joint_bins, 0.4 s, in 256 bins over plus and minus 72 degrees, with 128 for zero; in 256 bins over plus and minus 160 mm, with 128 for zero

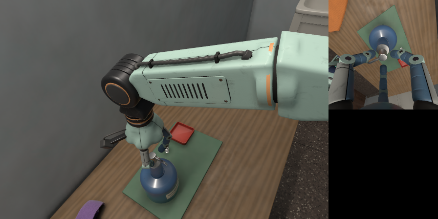R joints 10 28 68 1 74 69, 559 -94 230, 0 -1 -100, 20 -98 1, 38, tips 0 -28 147, 23 13 147, -23 13 147. Torso joints 224. Camera 397 159 706, 26 -63 -73, -96 -26 -12

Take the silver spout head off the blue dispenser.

128 129 130 128 125 128 56 128 129 128 128 128 128 128 128 128 128
